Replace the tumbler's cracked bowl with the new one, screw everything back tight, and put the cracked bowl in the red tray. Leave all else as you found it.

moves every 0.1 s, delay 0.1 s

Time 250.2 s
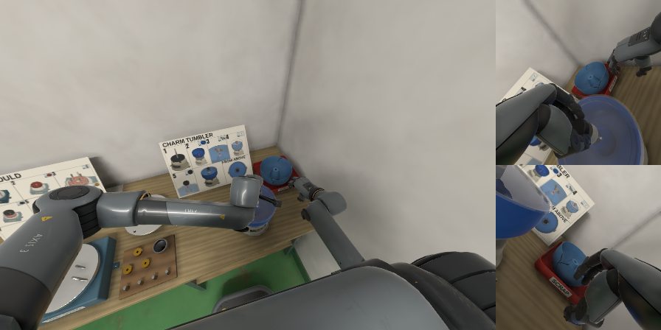C549 R553667355500595532461471587046t517515623i526578624m506578624r487540567e579620233 L505641334499600500469500405026t518475623i525432624m506431624r487459562e411580290 E486549

L497500501500554499500r500500497e484456504
L498499502500543499500t499489497m500505498
L498499503500533499500r500499498
L498499503500529499500
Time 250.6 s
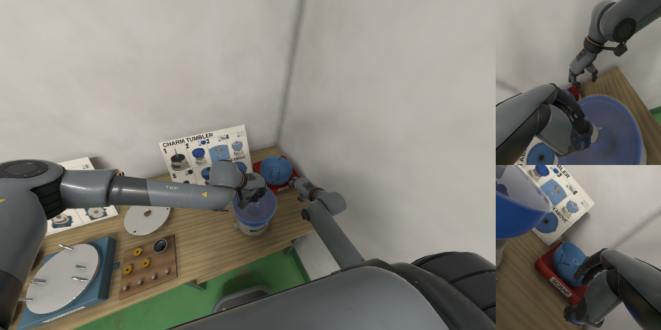C549 R553667355500595532461471587046t517515623i526578624m506578624r487540567e579620233 L504641334499600500415499448026t518474623i525432625m506431624r487459559e404563291 E486549

Re501500500 L498499504500528499500e519462512
Re501500501 L498499505500527500500r500499499e516480508
Re497501499 L499498504501526500500e507506503
L499499504500526500500
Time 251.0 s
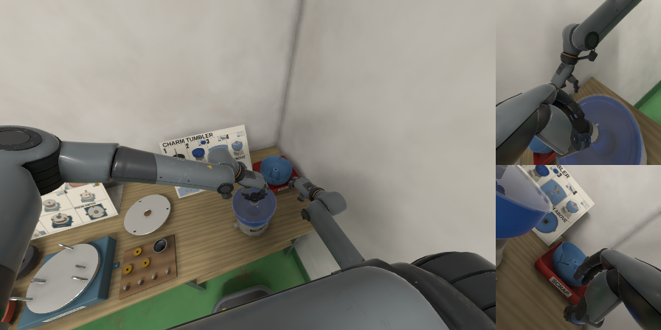C549 R553667355500595532461471587046t517515623i526578624m506578624r487540567e579620233 L504641334499600500401499485026t518474623i525431625m506431624r487458557e410550296 E486549

L499499504500526499500
L499499504500535500500t497490497i500507498r500499499
L500499504500547500500e530527508
L501499504500553499500e544519512
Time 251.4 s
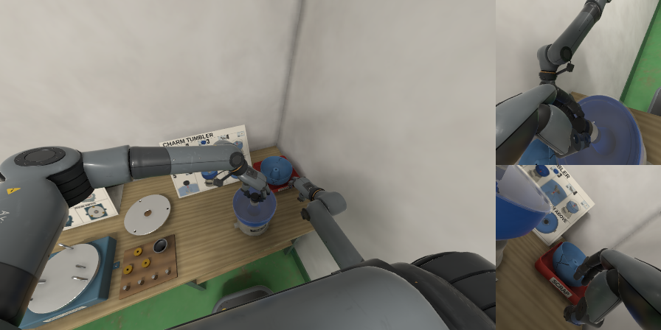C549 R553667355501595532461471587046t517515623i526578624m506578624r487540567e579620233 L504641335499600500405499532026t518473623i526431625m506430624r486457557e414560296 E486549

L501498504500556499500e554511512
L502498504500557499500e562506510
L502498504500556500500e565502506
L503498503500546500500e552500500
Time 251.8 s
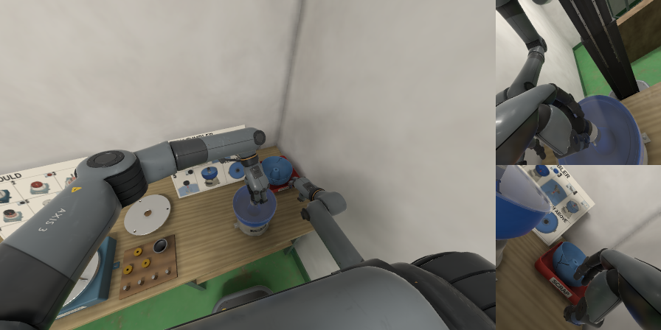C549 R553667355501595532461471587046t517515623i526578624m506578624r487540567e579620232 L504641335500600500459500591026t517473623i526431624m506430624r486457556e434567300 E486549

L503498502500531500500t499493499i500507499
L502498502500515500500t500497499i500503499m500503499
L502498501501502500500t500501500i500500499m500499500
L501499501501482500500i500499500
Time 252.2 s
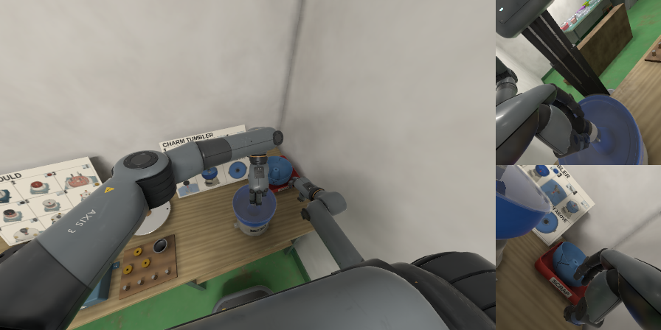C549 R553667355500595532461471587046t517515623i526578624m506578624r487540567e579620232 L504641335500600500495500600028t517473623i526430625m506429625r486457556e449567300 E486549

L501499501500460500500t500502500i500499500m500499500e459498501
L500500500500447500500t500502500i500499500m500498500
L499500500500443500500t500503500i500499500e440495494
L498499499500442499500
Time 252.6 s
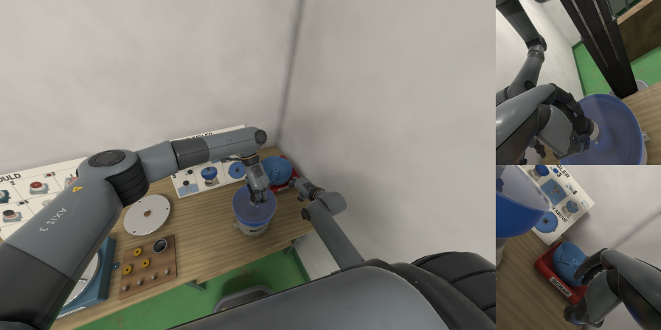C549 R553667355500595532461471587046t517515623i526578624m506578624r487540567e578620232 L504641335499600501440498580032t517475623i526427624m506427625r486457556e435566300 E486549

L499499498500443499500e446483487
L500499498500452499500
L502499499500463498500e478472494
L502499500500469498500e492466499
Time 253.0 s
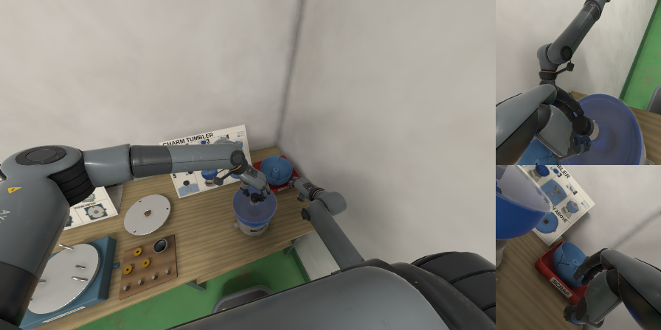C549 R553667355500595532461471587046t517515623i526578624m506578624r487540567e579620233 L504641335498600500402498518035t517477623i526426625m506426625r486457556e414560296 E486549

L501500500500471499500t500501501i500501500r500501502
L500500500500474500500t500502501r500501505e502470500
L500499498500477499500t500503501r500501505e494495497
Re499500500 L501500497500478499500t500502500r500501505e480525491
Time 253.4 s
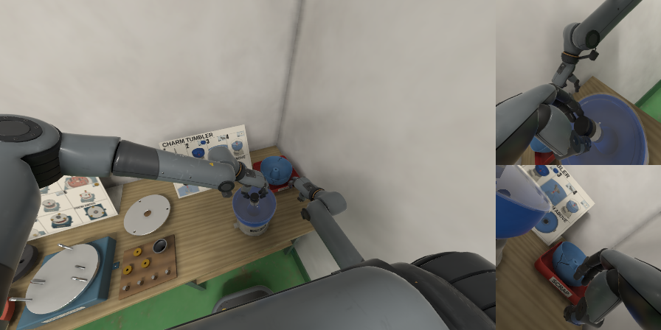C549 R553667355500595532461471587046t517515623i526578624m506578624r487540567e578620232 L504640335499600500403499477036t517478623i526427625m506426625r487458560e413546296 E486549

L500501498500478499500i500499500r500501505
L499501500500477500500r500501504
L500501500500467501500r500501503
L501501499501454501500
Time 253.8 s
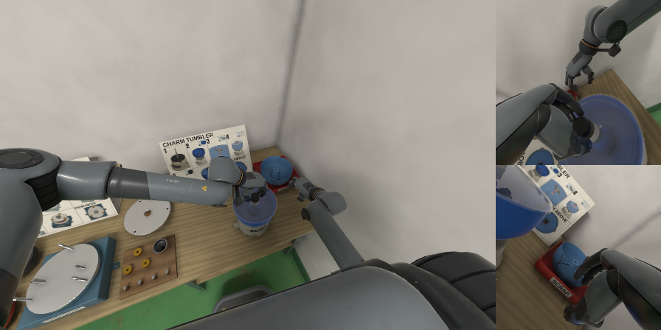C549 R553667355501595532461471587046t517515623i526578624m506578624r487540567e579620232 L504641334499600499416499445038t517480623i526426625m506426625r487459565e406558292 E486549

L502500499501446500500
L502499500501444500500
L502500501501443501500e537533505
L502501501501444501500t500499500i500501500m500502500
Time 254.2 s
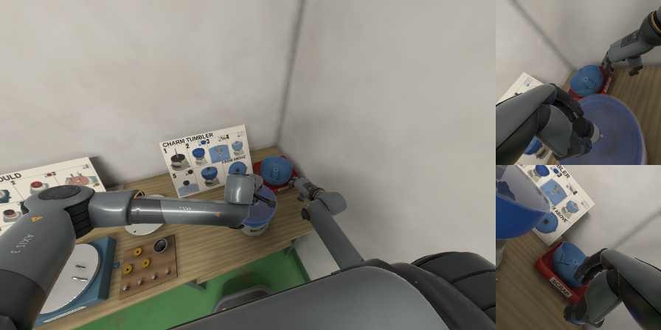C549 R553667355501595532461471587046t517515623i526578624m506578624r487540567e579620233 L505640335501600499480499402038t517480623i526426625m506426625r487460566e409579289 E486549

L502500500501455502500t500494500i499507500m500507500
L501500498500470502500t500489500i499511500m500511500
L500500499500486501500t500497500i500501500m500501500
L500501500500498501500t501494498i500499499m500500498r500500498e503497503
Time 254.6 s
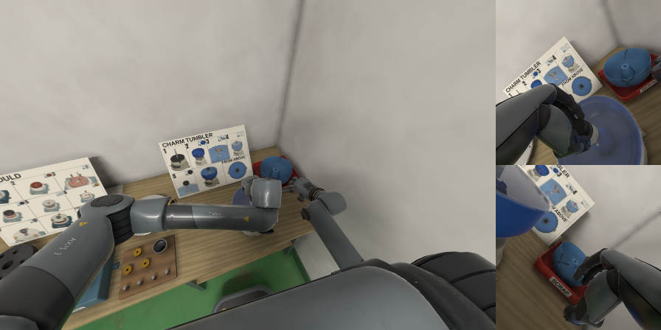C549 R552667355500595532461471587046t517515623i526578624m506578624r487540567e578620232 L504640334500600500534500406028t516477624i525432625m506432625r487460566e423589289 E486549

L499501500500519501500t502489497i500502498m500503497r500500497e484487503
L499500501500541500500
L498500501499553500500t501489498i500505499m500506499r500500497e455472496
L498499501499556499500r500500497
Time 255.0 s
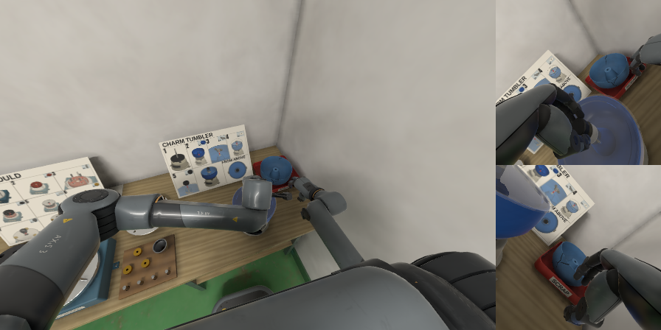C549 R552666355500595532461471587046t517515623i526578624m506578624r487540567e578620232 L505641335500600500500500400027t517475623i525432624m506432624r487460563e417585290 E486549

L498499501500557499500e466464496
L498500501500557499500r500500497
L498499502500549499500t499489497
L499499502500537499500r500499497e502457510
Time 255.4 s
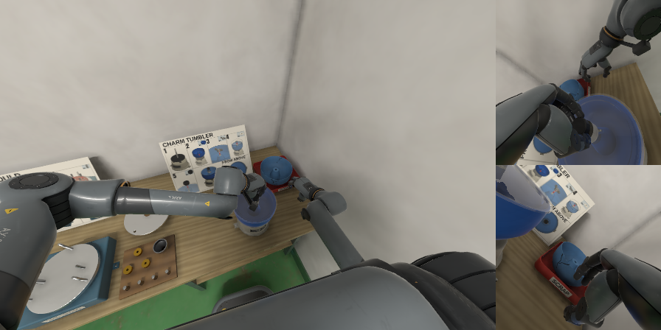C549 R553667355500595532461471587046t517515623i526578624m506578624r487540567e578620232 L505641334499600500427499432026t518474623i525432624m506432624r487460560e404570289 E486549

L499499502500530499500
L499499503500528499500e518455513
Re499498500 L499499504500527500500r500499499e518470510
L499498504500525500500e511494506
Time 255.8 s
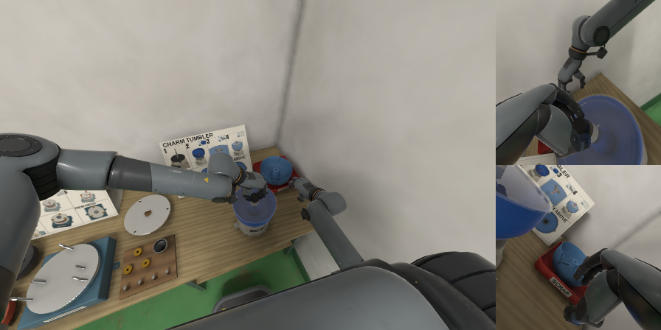C549 R553667355500595532461471587046t517515623i526578624m506578624r487540567e578620232 L504642334500600500404500471026t518474623i525431624m506432624r487459557e408553294 E486549

L499498503500525500500t497490498r500499499e504513502
L499499503500526499500
L499499503500528500500
L500499503500538500500
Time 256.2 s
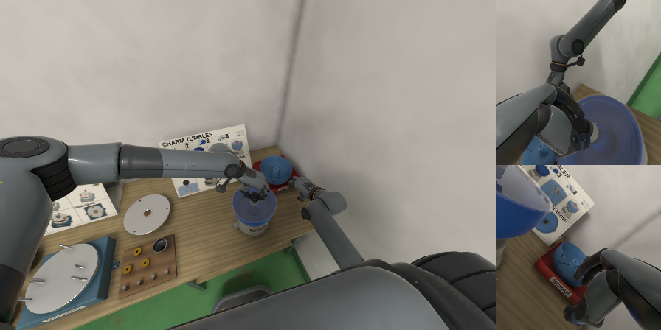C549 R553666355500595532461471587046t517515623i526578624m506578624r487540567e578620232 L504640335500600500400500502026t517474623i526431624m506432624r486458556e411555296 E486549

L500499503500549500500e535524510
L501499503499555499500
L501499503499556499500e557510511
L502499503500557499500
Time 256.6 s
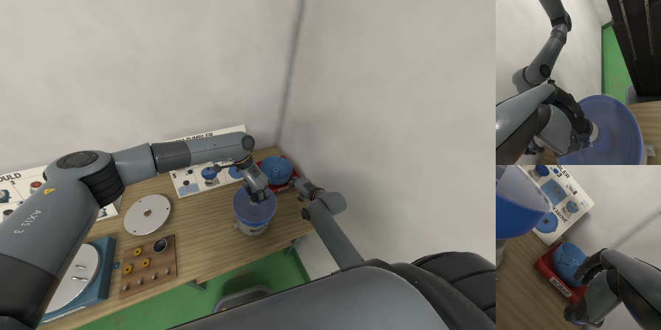C549 R553666355500595532461471587046t517515623i526578624m506578624r487540567e578620232 L504641335500600500430500571026t516473623i526430624m506431625r486458556e424565299 E486549

L502499502501555500500
L502499501500542500500e547498500
L502499501500526500500
L501499501500513500500
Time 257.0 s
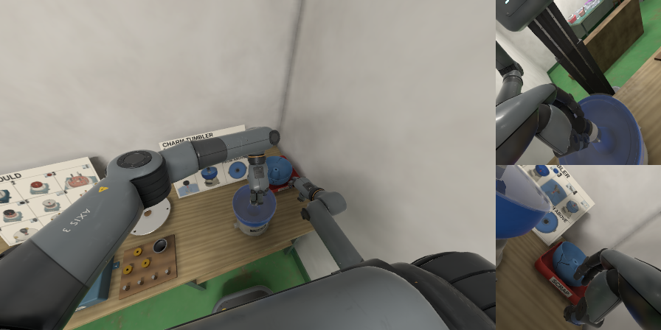C549 R552667355500595532461471587046t517515623i526578624m506578624r487540567e578620232 L504641335500600500490500599026t516473623i526430624m506431625r486458556e446567300 E486549

hold
hold
hold
L501499501500498500500t500494499i500505499m500506498
L501499501500493500500t500498500i500502500m500502500
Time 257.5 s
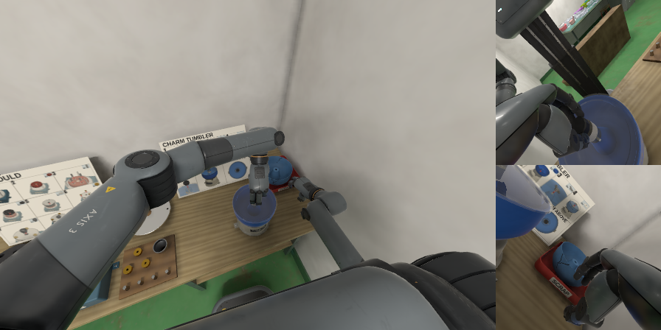C549 R553666355500595532461471587046t517515623i526578624m506578624r487540567e578620232 L504641335500600500497500600026t516473623i526430624m506430625r486458556e450567300 E486549

L500499501501474500500t500501500i500499500m500499500
L500499501501455500500t500501500i500499500m500499500e452500501
L499499500500445499500t500502500i500499500m500498500e441495498
L499500500500443499500t500503500i500499500m500498500
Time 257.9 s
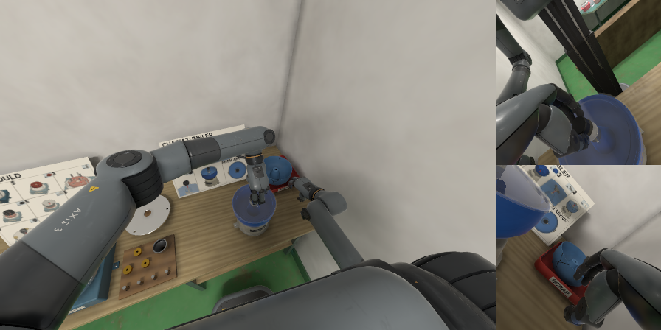C549 R553667355500595532461471587046t517515623i526578624m506578624r487540567e578620232 L504641335499600501462499592029t516474623i526428625m506429625r486458556e439567300 E486549

L499500499500443499500t500503500i500497500m500497500
L501499499500445499500e452482488
L501499499500455498500
L501499499500465498500t501503500i500501500r500501504e483469496
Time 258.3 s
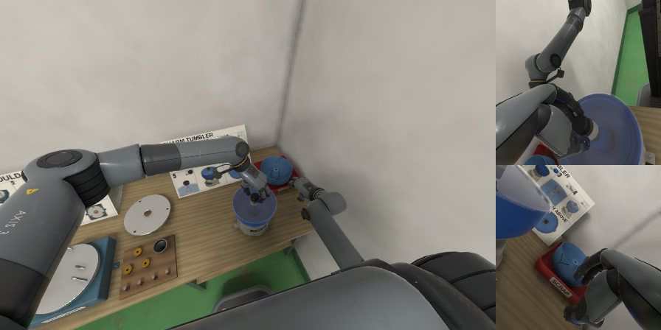C549 R553667355500595532461471587046t517515623i526578624m506578624r487540567e579620232 L504641335498600500406498535035t516477623i526425625m506426625r486458556e417562297 E486549

L501499499500470499500i500502500m500500499r500502506
L501499500501472500500r500502507
L500500499500475499500r500501505e502475500
L501500497500477499500t500501500r500500504e489503495
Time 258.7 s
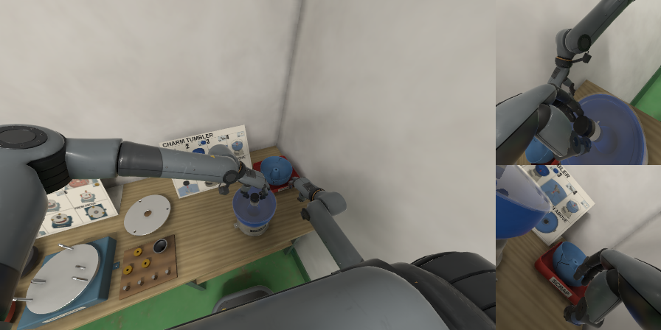C549 R553667355500595532461471587046t517515623i526578624m506578624r487540567e578620232 L504641335498600500401499488037t516479623i526426625m506426625r487460562e413548296 E486549

Re501501500 L501501497500478499500e478532490
L500500499500478499500r500500502
L499500501500476500500
L500501500500465501500
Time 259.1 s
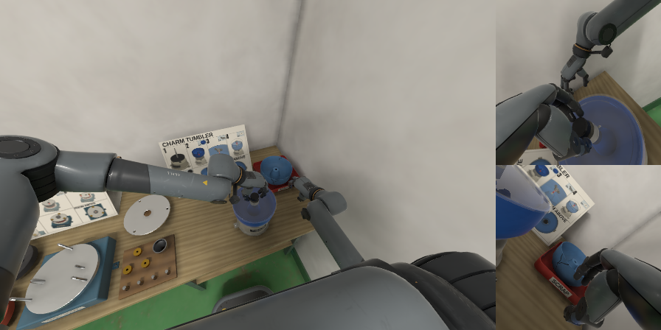C549 R553666355500595532461471587046t517515623i526578624m506578624r487540567e579620232 L504641334500600499410499456038t516480623i526426625m506425624r487460566e407555293 E486549

L502501499501452501500
L502500500501445500500
L502499500501444500500
L501500500501443501500e538532505
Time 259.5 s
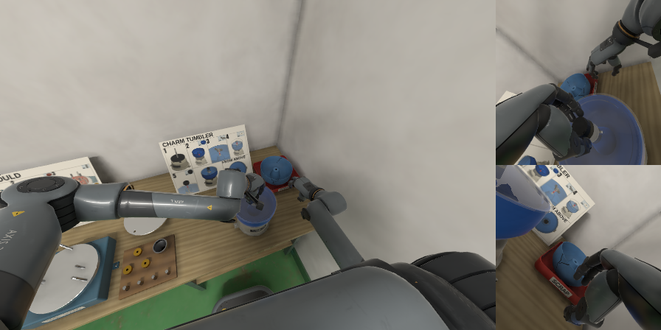C549 R553666355500595532461471587046t517515623i526578624m506578624r487540567e578620232 L504640334500600499454499411038t516480623i526426625m506425624r487460567e406575289 E486549

L502501500501445501500t500498500i500502500m500502500
L502500500501458502500t500493500i499508500m500507500
L502500499500473502500t500489500i499511500m500512500
Lt501497500i500501500m500501500
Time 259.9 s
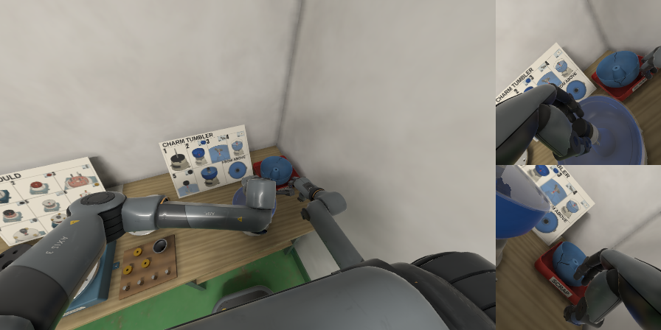C549 R553667355500595532461471587046t517515623i526578624m506578624r487540567e578620232 L505640335501600500528500404033t516478623i526429625m506428624r487460567e422587290 E486549

L499501500500502501500t502494499i500500499m500499499r500500497
L499501500500524500500t503489497i500503498m500501498e479485502
L499501500500544500500t502490497r500500497
L498500500500554500500t500488497i499506499m500506499r500500497e456470496
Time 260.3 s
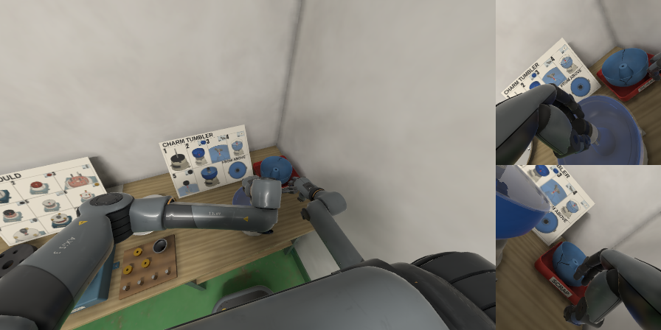C549 R553667355500595532461471587046t517515623i526578624m506578624r487540567e578620232 L505641335500600500532500405028t517475623i525431625m506430624r487460565e421587290 E486549

L497500501499557499500r500500497
L498500501499558499500r500500497e468463497
L498500501500556499500r500500497
L498499502500546499500
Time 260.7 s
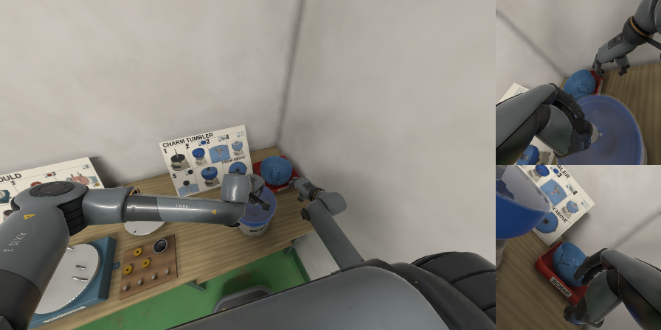C549 R553667355500595532461471587046t517515623i526578624m506578624r487540567e578620233 L505641334499600500446500416026t518475623i525433624m506432624r487460561e406574289 E486549

L498499502500534499500r500499498e505458511
L499499503500529499500
Re500500499 L498499503500527500500e520456513
Re501500500 L498499504500525500500t498488497r500499498e518472510
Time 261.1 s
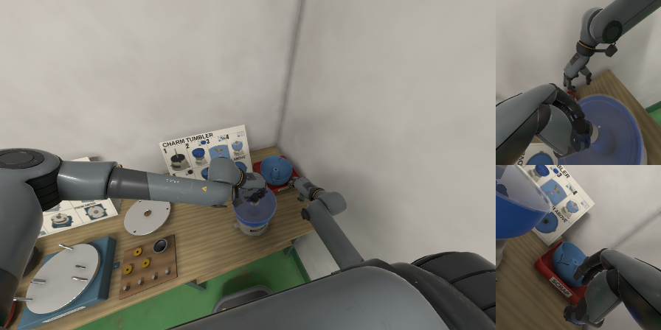C549 R553667355500595532461471587046t517515623i526578624m506578624r487540567e578620232 L504641334500600500409500458026t518475623i525432624m506432624r487459558e406556293 E486549

L499499504500525500500e509499505
L499499504500525500500e501523500
L499499504500525499500e499533498
L499499504500528500500e506538499
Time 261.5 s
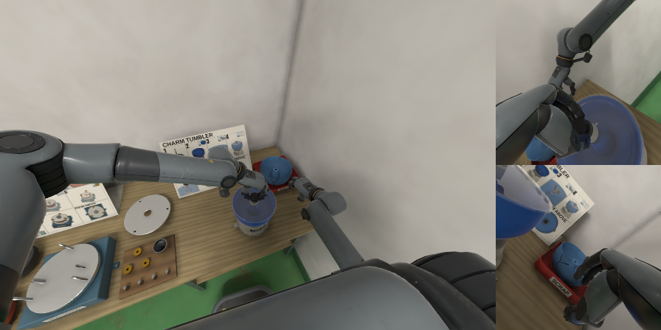C549 R552667355500595532461471587046t517515623i526578624m506578624r487540567e578620233 L504641335499600500400499494026t517474623i525432625m506432624r487458556e410554296 E486549

L499499504500539500500e521537504
L500499504500551500500e537526509
L501499504500556499500t498491498i500508498m500506498r500499500e550513513
L502499504500557499500e559504513
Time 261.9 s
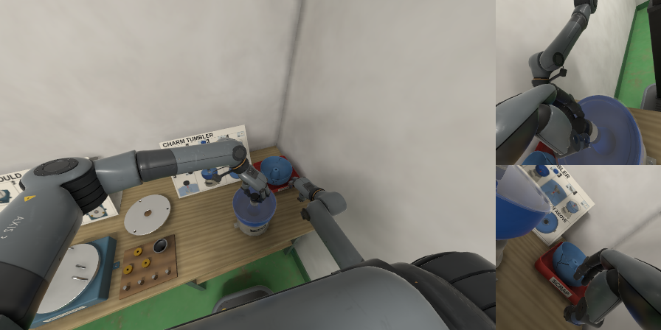C549 R553667355500595532461471587046t517515623i526578624m506578624r487540567e579620233 L504641335499600501412499547026t517473623i526431625m506431625r487458556e418568297 E486549

L502499503500557500500e565498510
L502499503500554500500
L502499503500540500500e546494501
L502499502500525500500
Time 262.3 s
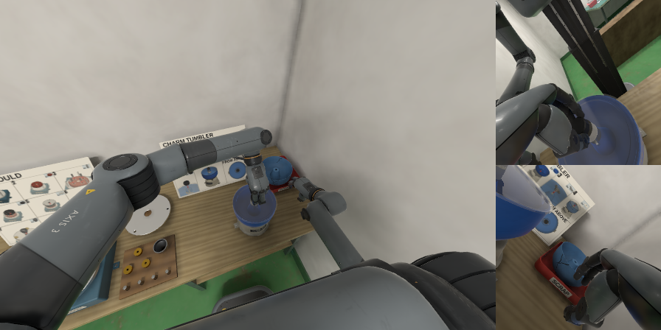C549 R553667355501595532461471587046t517515623i526578624m506578624r487540567e579620232 L504641335500600500466500594026t516473623i526431625m506430625r486457556e443569300 E486549

L502499502500512500500
hold
hold
L502499501501500500500
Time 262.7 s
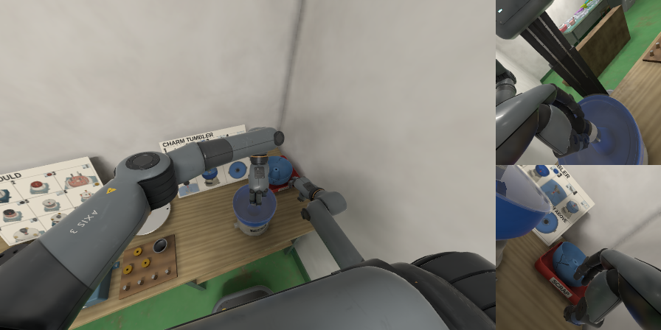C549 R553666355500595532461471587046t517515623i526578624m506578624r487540567e579620233 L504641335500600499497501600026t516473623i526431625m506430625r486457556e450567300 E486549

L502498501501498500500t500496499i500504499m500503499
L502498501501493500500t500501500i500499500m500499500
L501499501500479499500
L501499501500465499500t500502500i500499500m500499500e464500501
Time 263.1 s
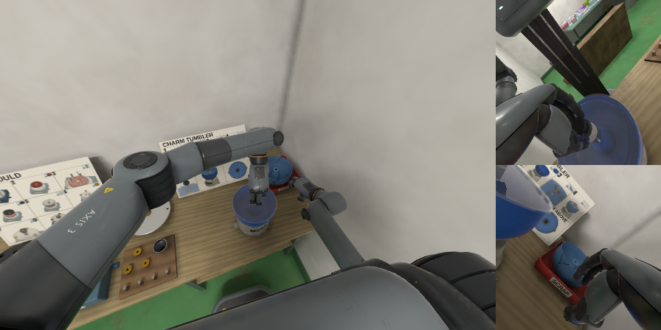C549 R553666355500595532461471587046t517515623i526578624m506578624r487540567e579620232 L504641335499600500495500600027t516473623i526431625m506429625r486457556e448567300 E486549

L500499500500457499500t500502500i500499500m500498500
L500499500500455500500t500504500i500498500m500497500
L499500500500455499500e452496493
L499500499500457499500i500498500
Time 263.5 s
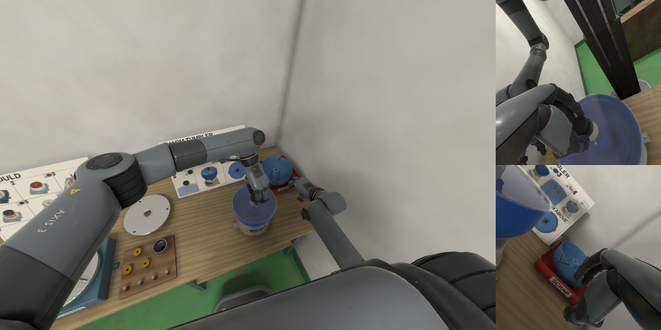C549 R553667355500595532461471587046t517515623i526578624m506578624r487540567e579620232 L504641335499600501440499580033t516476623i526427625m506427625r486457556e431568299 E486549

R500500500 L500499498499466499500
L501499498499477499500
L502499500500488499500t501501501i500501500r500502504
R501500500 L501500500t501502501r500503506
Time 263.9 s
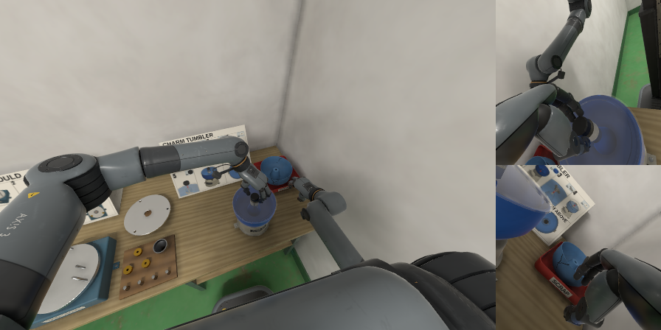C549 R553667355500595532461471587046t517515623i526578624m506578624r487540567e579620232 L504641335499600500409500541036t516478623i526425625m506425625r486457556e417565296 E486549

Lr500502507
Lt501497500i500504500m500503500r500501507
Lt500494500i499506500m500506500
Li499506500
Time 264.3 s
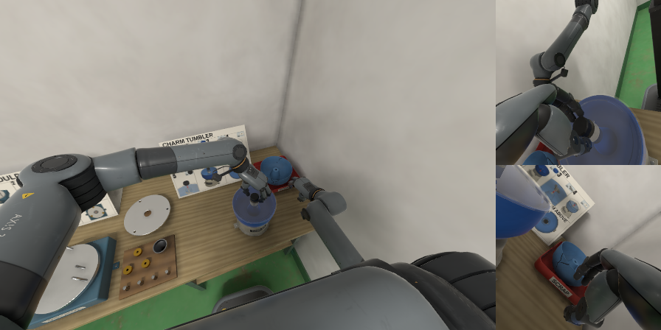C549 R553667355500595532461471587046t517515623i526578624m506578624r487540567e578620232 L504641335500600500407500538038t516480624i526426625m506426625r487460563e416565296 E486549

Lt500495500i500502500m500506500
Lt500501500m500506500
Lt500499499i500504499m500501499
Lt501488497i499509498m500505498r500500499
Lt502479494i499513497m500508496r500500497
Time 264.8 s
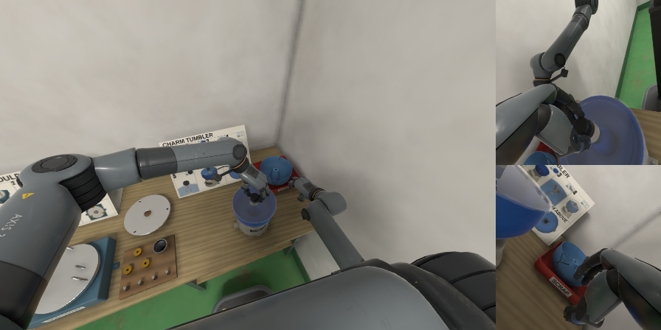C549 R553667355500595532461471587046t517515623i526578624m506578624r487540567e578620232 L504641335500600500407500538027t517475623i526431625m506433625r487460567e416565296 E486549

L499500501500501500500t502479494m500509497
L499500501500508500500t502479494i499513497r500500497
L500500501500515500500m500509496r500500497e513502504
L500500501500519500500t502477493i499515496m500511496r500500497
L500500501500520500500t503474491i499517495m500512495r500500497
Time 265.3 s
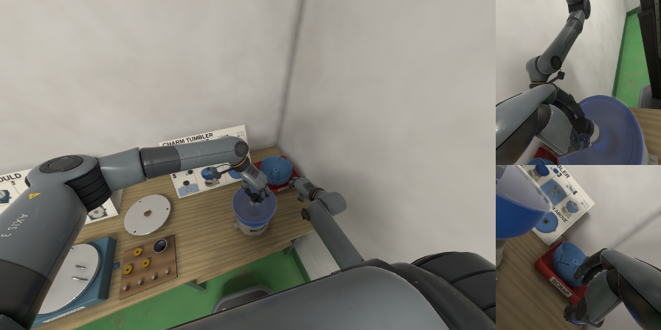C549 R553667355500595532461471587046t517515623i526578624m506578624r487540567e579620232 L504641335500600500412500548025t517473623i526431625m506433624r487460563e419566297 E486549

L500500501500520500500t503473491m500513495r500500497
L500500501500519500500
L500500501501519500500r500499498
L500500501501520500500e521498504
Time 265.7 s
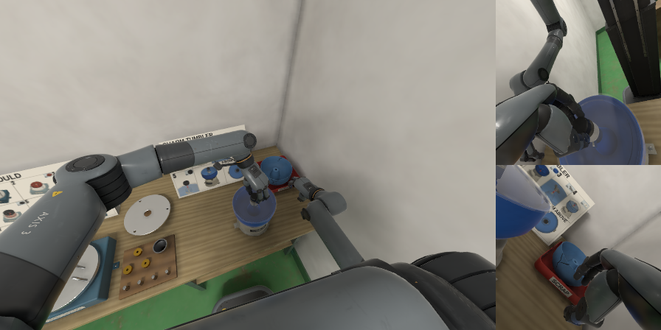C549 R553667355500595532461471587046t517515623i526578624m506578624r487540567e579620232 L504641335500600500429500571025t517473623i526431625m506433624r487460559e427568299 E486549

L500500501500520500500
L500500501500520500500i499518495r500499499
L500500501500520500500
L499500501501519501500
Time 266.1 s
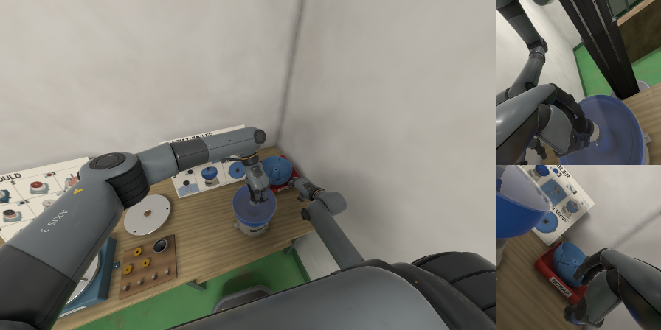C549 R553667355500595532461471587046t517515623i526578624m506578624r487540567e578620232 L504641335501600500453501588024t517473623i526431625m506433624r487459558e436568300 E486549

L499500501501519501500
L499500501500520500500
L499500501500520500500e522496500
L499500501501519500500
